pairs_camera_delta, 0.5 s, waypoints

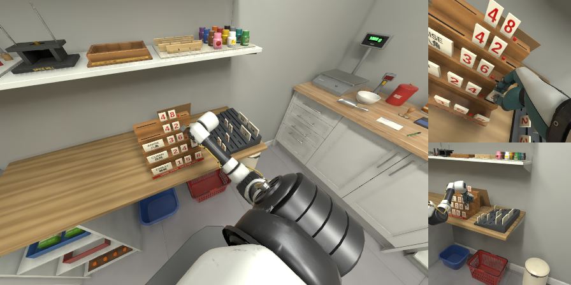R -113 -16 787, -15 70 70, -44 -68 59, 2, tips 15 38 124, 24 54 126, 7 55 125, -10 42 56, -22 42 51. Base. Head -45 46. Camera 686, 0 -70 -72

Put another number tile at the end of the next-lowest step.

position x=+0 y=+6 z=+4 rotation rx=-0.1 ry=+1.9 rz=+2.0 grip=-2 thumb thumb_x=+2 thumb_y=+10 thumb_z=-3 index index_x=-2 index_y=-6 index_z=-2 middle middle_x=-1 middle_y=-6 middle_z=-3 ring ring_x=+0 ring_y=+0 ring_z=+0 little little_x=+1 little_y=-1 little_z=+1 | base forward=+0 left=+0 turn_left=+0.0 | head pan=+0.1 tilt=+0.0
